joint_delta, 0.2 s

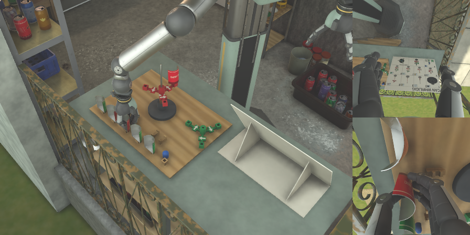R joints 77 54 142 62 49 11 33, 199 -756 52, -1 0 -100, -39 92 0, 0, tips 0 -8 144, 23 2 145, 0 8 147, -23 3 145. L joints 128 2 -110 94 -69 36 23, 482 -48 448, 0 0 -100, 93 37 0, 126, tips 0 76 145, 23 -74 147, 0 -74 147, -23 -74 147. Torso joints 888. Camera 1229 -950 1232, -62 25 -75, 38 92 0

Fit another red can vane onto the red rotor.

R519496479516506497496500t500507497i500499500m500492497r500499500 L500501500501500500500500
